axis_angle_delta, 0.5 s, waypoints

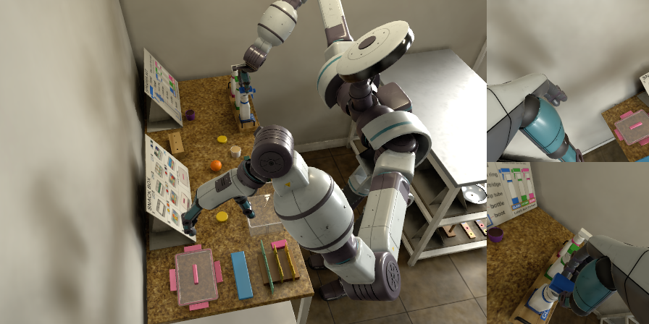R 386 -584 236, -1 7 -100, 7 -99 -7, 23, tips 22 36 153, 34 80 154, 9 79 154. L 663 447 634, 0 0 -100, -100 0 0, 119, tips 21 14 152, 30 -130 154, 6 -130 154. Base. Camera 703 980 1398, -12 -67 -73, -98 21 -3

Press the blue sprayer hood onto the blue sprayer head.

right position: -0.1 0.0 -0.7; rotation: -1.00 -0.03 0.01 4.2; gripper: 0.8; thumb: 0.2 3.4 -1.3; index: -0.3 -1.6 -0.5; middle: -0.1 -1.9 -0.9
left position: 0.0 0.0 0.0
base: 0.0 0.0 0.0
